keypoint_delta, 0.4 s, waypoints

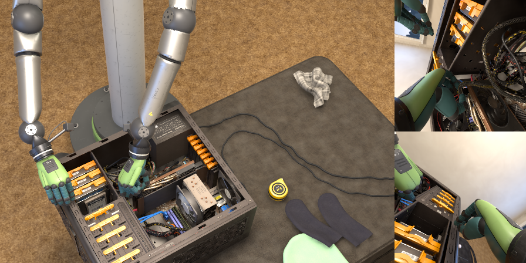R -290 1532 820, 25 90 -37, 47 -44 -76, 0, tips 11 46 121, 22 48 125, 3 54 126, -13 51 122, -27 53 110. L -90 1598 877, 41 86 -29, 77 -16 62, 6, tips 20 -31 108, 18 -60 108, 6 -45 63, -10 -43 56, -22 -42 51. Camera 2211, 4 82 57, 100 -5 0

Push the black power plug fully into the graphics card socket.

R500500500t500499500i500499499m500498499r500500500l500500500 L503504498496501497505499505t500480487i504519488r500500500l501501501
